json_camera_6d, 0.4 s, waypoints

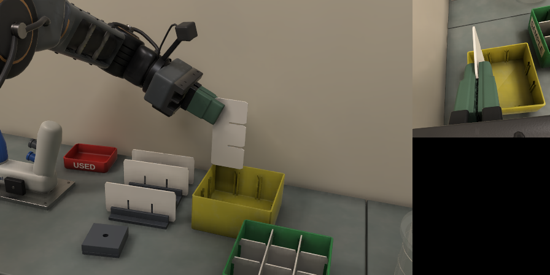R 13 -44 784, 85 52 -6, -30 39 -87, 1. Base. Camera 467, 4 -91 -42
{"arm": {"position": [0.013, -0.044, 0.784], "rotation": [0.434, -0.759, -0.485, -0.299, 0.386, -0.872], "gripper": 0.001}, "base": [0.000, 0.000, 0.000]}

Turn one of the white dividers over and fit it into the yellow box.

{"arm": {"position": [0.010, -0.026, 0.790], "rotation": [0.437, -0.758, -0.484, -0.299, 0.385, -0.873], "gripper": 0.000}, "base": [0.000, 0.000, 0.000]}
